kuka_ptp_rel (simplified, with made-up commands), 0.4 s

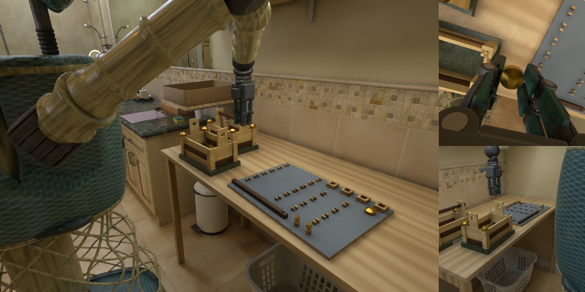R joints 127 21 61 107 -59 -69 49, 658 38 226, 0 0 -100, 36 -93 0, 29. Torso joints 575. Base. Camera 283 -859 491, 27 89 -36, 95 -30 -3

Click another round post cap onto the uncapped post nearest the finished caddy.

PTP_REL {A1 -1.85, A2 -4.71, A3 -0.15, A4 0.58, A5 -1.17, A6 3.50, A7 4.77}
GRIP(0.2)
